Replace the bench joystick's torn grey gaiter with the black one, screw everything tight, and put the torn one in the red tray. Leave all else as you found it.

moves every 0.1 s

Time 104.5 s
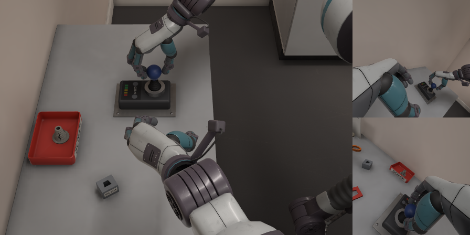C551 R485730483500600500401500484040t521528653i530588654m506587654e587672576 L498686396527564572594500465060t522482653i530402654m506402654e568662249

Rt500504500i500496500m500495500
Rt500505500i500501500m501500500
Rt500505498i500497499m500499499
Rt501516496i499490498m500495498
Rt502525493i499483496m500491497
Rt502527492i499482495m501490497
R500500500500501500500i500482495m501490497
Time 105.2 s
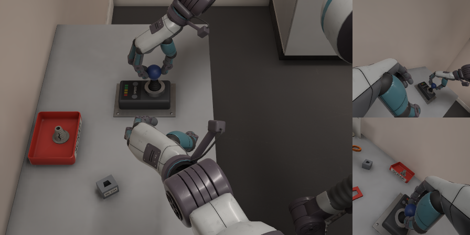C551 R485730483500600500401500484033t521531653i530585654m506584654e587672576 L498686396527564572594500465060t522482653i530402654m506402654e568662249

R500500500500508500500t502523494i500485496m501492498
R499499500500516500500
R499499500500525500500
R499500500500532500500t505527492i499483495m500490496e454431487
R499500500501535500500
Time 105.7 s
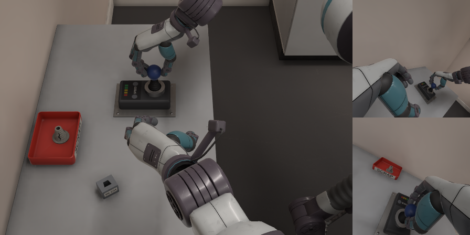C551 R485730482500600499401500517033t519531653i531584654m506585654e575654574 L498686396527564572594500465060t522482653i530402654m506402654e568662249

R499500500501536499500e440433469
R498499500501537499500t508527493
R499499501501536499500
R501500501500491500500t515527492i497486496m500488496e514512509
Rt521528493
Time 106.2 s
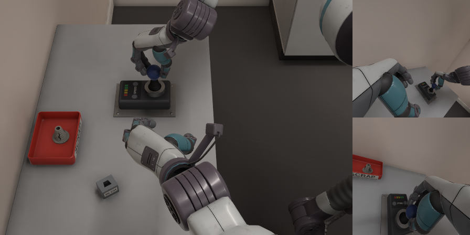C551 R485730481501600500414501551032t512532652i532582654m505585654e555633563 L497687395527564572594500465060t522482653i530402654m506402654e568662249

hold
hold
hold
R499499500t510518496i498489497m500493498
R500498501500502500500t503504500i500498500m500498500
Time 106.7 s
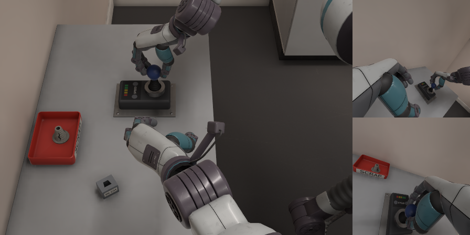C551 R485730482500600500410500544032t516532653i532584654m505585654e562639567 L497686396527564572594500465060t522482653i530402654m506402654e568662249

R500497502t501500500i500501500m501500500
R499496501t501500500i500501500m500501500
R499493500t501500500i500501500
R500488500t501500500i500501500m500502500
R500482500500502500500t500498500i500504500m500504500
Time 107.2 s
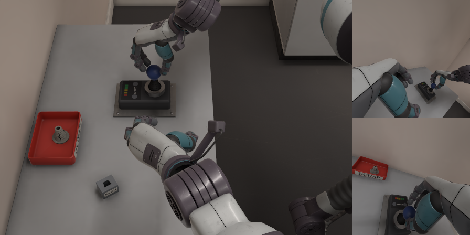C551 R485726482500600500411500546037t517529653i532586654m505587654e562638568 L498686396527564572594500465060t522482653i530402654m506402654e568662249

R500477501500503499500t502493500i499508500m500508500
R500471508501505499500t503490500i499511500m500510500
R501469517501506500500t504489500i499512500m500511500
R502474531500507500500t503489500i499512500m501511500
R503482543500507500500t501489500i499511500m501511500
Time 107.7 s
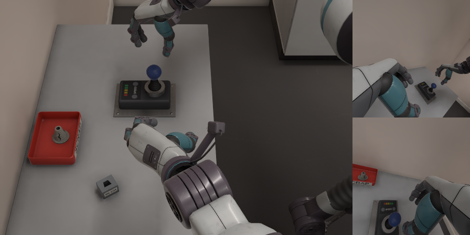C551 R486712491500600500416500555066t521516653i531603655m506602654e571643572 L498686395527564572594500465060t522482653i530402654m506402654e568662249

R504490547500507499500t501488500i499511500m500512500e540579516
R504494547501506499500m500508500e537572509
R503495546501506500500i500503500m500504500e533559502
R503496545502506500500e529548499
R504495540501506500500
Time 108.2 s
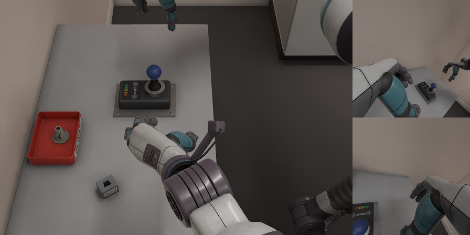C551 R488708515500600499422501563085t522505653i530611655m506611654e590679575 L498686396527564572594500465060t522482653i530402654m506402654e568662249

R503496535501505500500
R502498528501504500500
R501499520
R501499511
R500499504501501499500
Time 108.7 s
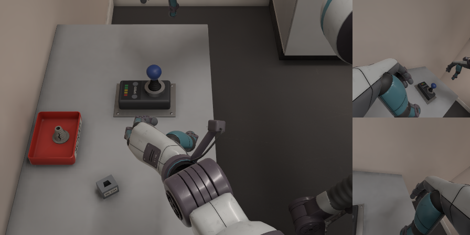C551 R489706526500600499425501567085t522505653i530611655m506611654e597690574 L498686396527564572594500465060t522482653i530402654m506402654e568662249

hold
hold
hold
hold
hold
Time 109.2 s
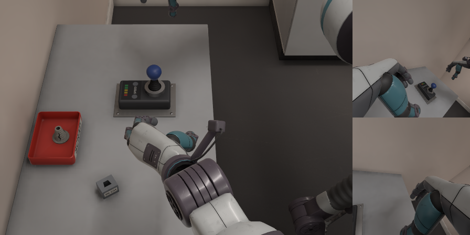C551 R489706526501600500426501567085t522505653i530611655m506611654e597689574 L498686396527564572594500465060t522482653i530402654m506402654e568662249

hold
hold
hold
hold
hold
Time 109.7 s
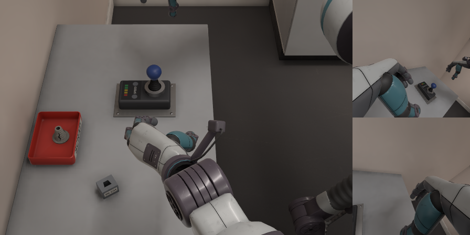C551 R489706526501600500426501567085t522505653i530611655m506611654e597689574 L498686396527564572594500465060t522482653i530402654m506402654e568662249

done
